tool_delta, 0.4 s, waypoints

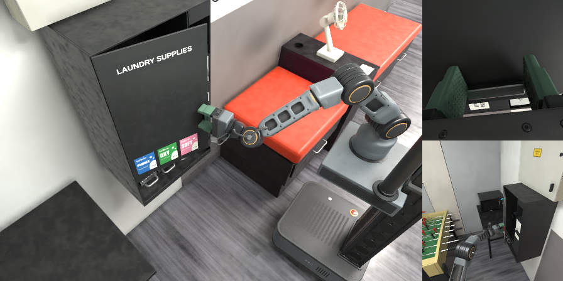R -26 740 725, -87 0 50, 0 -100 0, 66. Camera 1898, 0 77 64, 100 0 0

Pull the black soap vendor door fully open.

R563500426500518499490
